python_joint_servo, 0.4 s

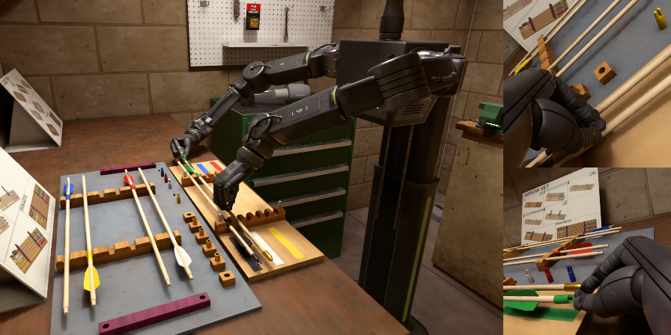R joints 73 53 -116 61 41 44 104, 607 -290 42, 15 88 -45, 97 -3 26, 0, tips 10 35 105, 14 42 105, 6 37 57, -8 35 50, -18 34 46. L joints 94 29 -119 90 52 -51 83, 609 116 48, 1 1 -100, -100 -1 -1, 0, tips 11 -33 105, 21 -39 104, 5 -40 103, -8 -35 51, -18 -34 46. Torso joints 783. Base. Camera 883 833 445, -40 -84 -36, -91 42 1
right.servo_j([1.266, 0.925, -2.026, 1.058, 0.708, 0.769, 1.817])
right.gripper.move(0.000)
right.move_thumb(0.010, 0.035, 0.105)
right.move_index(0.014, 0.042, 0.105)
right.move_middle(0.006, 0.037, 0.057)
right.move_ring(-0.008, 0.035, 0.050)
right.move_little(-0.018, 0.034, 0.046)
left.servo_j([1.647, 0.514, -2.071, 1.568, 0.907, -0.886, 1.445])
left.gripper.move(0.000)
left.move_thumb(0.011, -0.033, 0.105)
left.move_index(0.021, -0.039, 0.104)
left.move_middle(0.005, -0.040, 0.103)
left.move_ring(-0.008, -0.035, 0.051)
left.move_little(-0.018, -0.034, 0.046)
torso.move(0.783)
base.move(0.000, 0.000, 0.000)

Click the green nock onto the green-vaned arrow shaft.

right.servo_j([1.263, 0.911, -2.022, 1.060, 0.711, 0.761, 1.816])
right.move_thumb(0.013, 0.044, 0.103)
right.move_index(0.015, 0.036, 0.103)
right.move_middle(0.006, 0.036, 0.059)
right.move_ring(-0.008, 0.034, 0.052)
right.move_little(-0.018, 0.033, 0.048)
left.servo_j([1.617, 0.503, -2.078, 1.546, 0.892, -0.867, 1.455])
left.move_thumb(0.013, -0.042, 0.102)
left.move_index(0.019, -0.035, 0.102)
left.move_middle(0.005, -0.038, 0.103)
left.move_ring(-0.009, -0.035, 0.051)
left.move_little(-0.018, -0.033, 0.047)
torso.move(0.781)
